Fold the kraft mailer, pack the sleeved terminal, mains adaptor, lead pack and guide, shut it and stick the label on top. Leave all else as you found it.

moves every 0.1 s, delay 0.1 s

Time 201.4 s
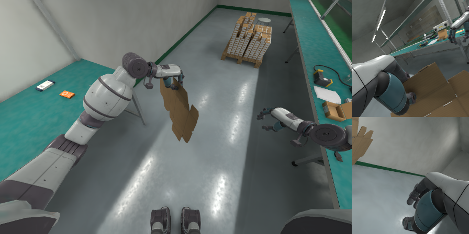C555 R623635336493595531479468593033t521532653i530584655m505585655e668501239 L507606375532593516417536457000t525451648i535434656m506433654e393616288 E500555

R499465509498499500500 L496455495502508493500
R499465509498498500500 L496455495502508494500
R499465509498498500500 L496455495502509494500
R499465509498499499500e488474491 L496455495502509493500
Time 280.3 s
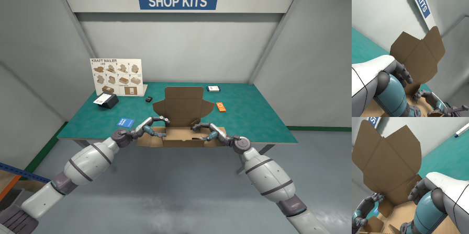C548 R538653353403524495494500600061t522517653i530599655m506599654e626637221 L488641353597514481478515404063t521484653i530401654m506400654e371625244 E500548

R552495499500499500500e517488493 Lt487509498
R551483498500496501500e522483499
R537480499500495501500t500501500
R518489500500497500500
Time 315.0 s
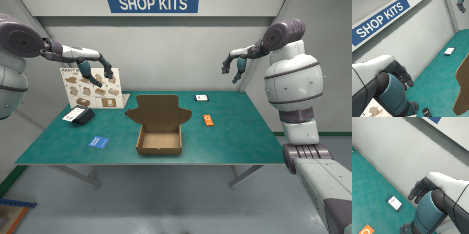C548 R575581401496600509473491596074t521511653i530605655m506605654e618604296 L421571372507598516458517411040t521472653i530412654m505411654e346579262 E500548

R484522548500505499500t500492500
R484523547499504499500i500504500
R485524546499504500500
R486524545500505500500
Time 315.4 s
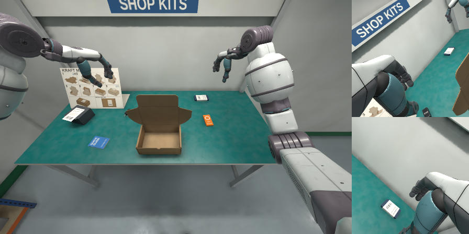C548 R570589418497600506479493597092t521502653i529614655m506614654e610602303 L421571372507598516458517411040t521472653i530412654m505411654e346579262 E500548

R486526544500505499500
R486528544500505499500
R487531542500505499500
R488534539500505499500
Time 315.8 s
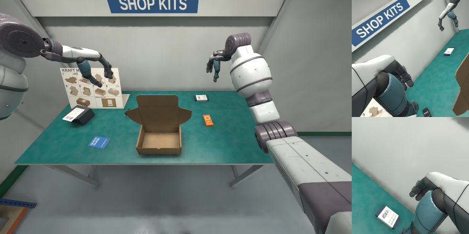C548 R564600436498600504485496599093t521501653i530615655m506614654e598598312 L421571372507598516458517411040t521472653i530412654m505411654e346579262 E500548

R490539534499506499500
R492543528499506499500
R494548519499506499500
R497548511500505499500
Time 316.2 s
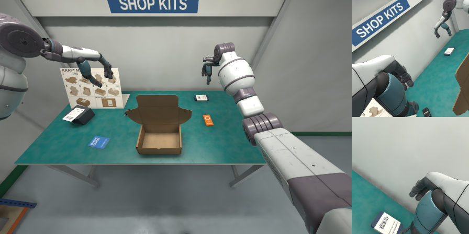C548 R560616450499600501492499600093t521501653i530615655m506614654e587594318 L421571372507598516458517411040t521472653i530412654m505411654e346579262 E500548

R499533505500503499500
hold
hold
hold
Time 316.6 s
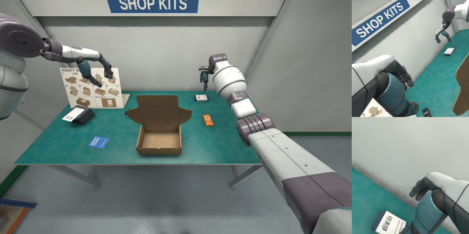C548 R559629453500600500497500600093t521501653i530615655m506614654e583596318 L421571372507598516458517411040t521472653i530412654m505411654e346579261 E500548

hold
hold
R499521496
R499540493
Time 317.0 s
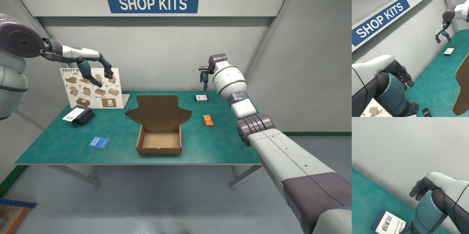C548 R559629453500600500497500600093t521501653i530615655m506614654e583596318 L421571372508598516458518411040t521472653i530412654m505411654e346579262 E500548

R499553492
R499548496
R499542497
R499533498
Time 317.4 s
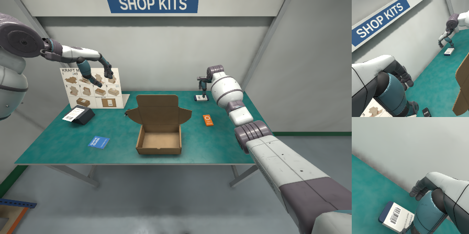C548 R558648451500600500497500600093t521501653i530615655m506614654e582604314 L421571372508598516458518411040t521472653i530412654m505411654e346579262 E500548

R500524500
R501518500
R501510500
hold
